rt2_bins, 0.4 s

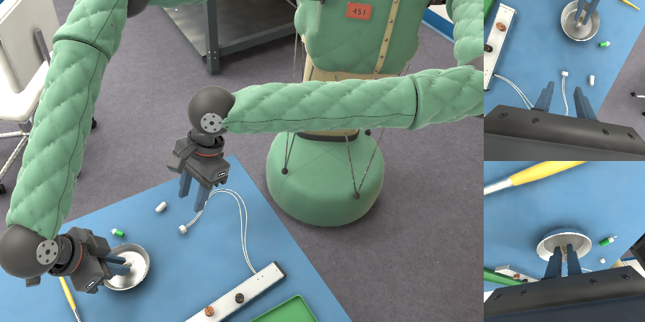R 882 -553 27, -30 40 -87, -79 -61 0, 11. L 754 -426 91, 26 -23 -94, -66 -75 0, 38. Camera 1212 -286 773, -64 -5 -77, -8 100 0

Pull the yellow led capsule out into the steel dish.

0 128 128 124 128 128 129 190 123 132 145 128 128 128 166
